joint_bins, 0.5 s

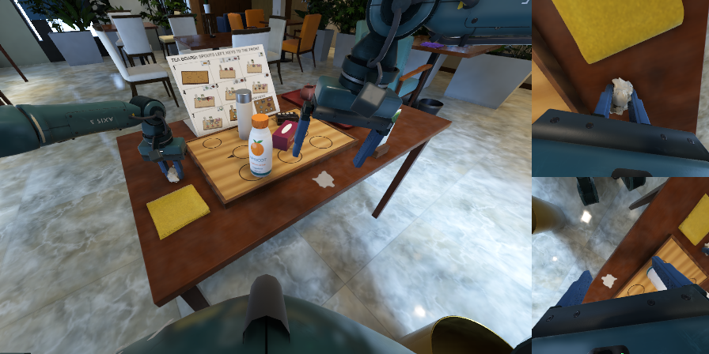R joints 130 39 -109 109 -58 78 -111, 403 -113 966, 4 15 -99, 8 99 15, 106. L joints 97 39 -112 70 -79 75 -148, 568 285 765, 0 0 -100, -6 100 0, 27. Torso joints 245. Base. Head 0 43. Camera 112 0 1179, 73 0 -68, 0 -100 0

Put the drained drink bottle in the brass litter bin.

158 113 99 123 131 128 127 246 128 128 128 128 128 129 128 52 127 128 128 128 128 128
